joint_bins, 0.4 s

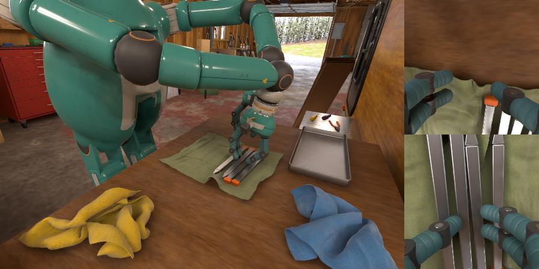R joints 81 15 -66 54 82 -93 -122, 480 11 832, -23 0 -97, -97 7 22, 19, tips 0 -19 145, 12 17 147, -12 17 147. L joints 99 48 -106 93 -70 65 53, 428 150 855, -21 0 -98, 98 -3 -21, 40, tips 0 29 145, 12 -28 147, -12 -28 147. Torso joints 483. Base. Camera 655 -511 1138, -47 78 -41, 85 53 3

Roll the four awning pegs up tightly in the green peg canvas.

129 127 128 124 128 128 126 44 128 128 128 128 128 128 128 128 128 128 128 128 128 128 128 128 79 128 128 128 128 128 128 128 128 128 128 128 128 128
